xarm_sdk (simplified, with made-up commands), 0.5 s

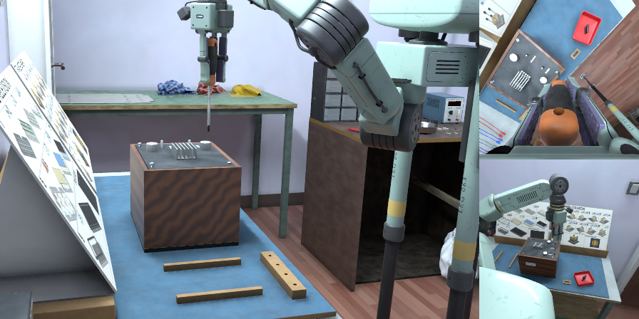R 608 -113 325, 0 0 -100, -74 -68 0, 28. Base. Camera 869 1120 441, -25 -94 -24, -97 25 4
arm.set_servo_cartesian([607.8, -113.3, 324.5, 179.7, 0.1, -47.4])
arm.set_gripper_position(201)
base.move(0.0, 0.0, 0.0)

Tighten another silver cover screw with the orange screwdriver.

arm.set_servo_cartesian([611.9, -108.7, 324.0, 179.7, 0.0, 15.0])
arm.set_gripper_position(0)
base.move(-0.1, 0.1, 0.0)
